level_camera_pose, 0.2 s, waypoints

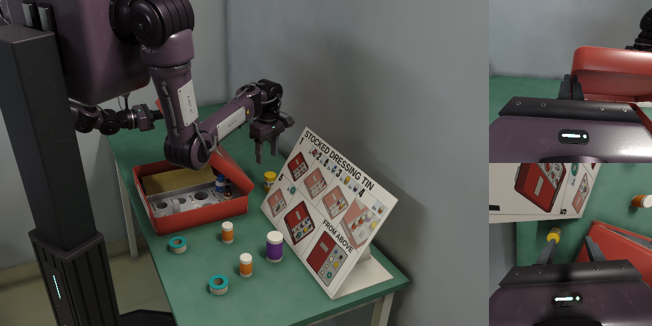R 68 692 1217, 1 100 -1, -70 0 -72, 57. L -246 623 1390, 92 2 40, 40 0 -92, 3. Base. Camera 868, 0 51 86, 100 0 0
R517673554501600499430500428057 L439656598592502540540500408003 B500500500

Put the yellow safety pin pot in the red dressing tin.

R520679567500600499430500429057 L439656598592503540540500408000
